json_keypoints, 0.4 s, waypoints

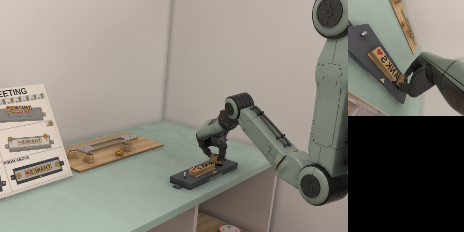R 499 -171 60, 1 -50 -87, 100 3 0, 10, tips 20 36 148, 21 76 150, 8 54 75, -13 51 68. Base. Camera -329 1104 585, 60 -76 -26, -76 -64 8
{"arm": {"points": [496.9, -111.2, 164.2, 483.6, -171.5, 60.2, 513.5, -170.5, 60.1], "thumb": [19.8, 36.1, 148.1], "index": [21.0, 76.3, 149.9], "middle": [8.5, 53.9, 75.2], "ring": [-13.4, 51.3, 67.6]}, "base": [0.0, 0.0, 0.000]}

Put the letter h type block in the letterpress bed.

{"arm": {"points": [496.6, -111.0, 159.7, 488.1, -170.7, 55.4, 508.1, -170.3, 55.5], "thumb": [21.6, 52.9, 143.4], "index": [23.5, 59.5, 144.9], "middle": [8.5, 53.8, 75.8], "ring": [-13.4, 51.4, 67.5]}, "base": [-0.1, 0.0, 0.000]}
